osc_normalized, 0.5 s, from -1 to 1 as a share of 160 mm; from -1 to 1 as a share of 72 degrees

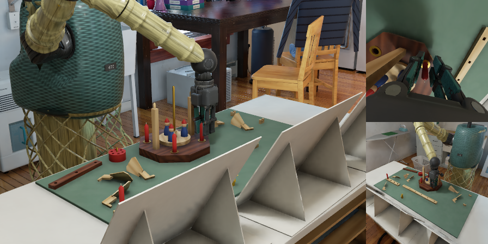R 722 -59 77, 1 1 -100, 100 -7 1, 24. Base. Camera 1743 -1377 702, -61 72 -34, 77 64 -2

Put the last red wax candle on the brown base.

[-0.018, -0.093, 0.247, -0.008, 0.005, -0.007, 0.57, 0.000, 0.000, 0.000]
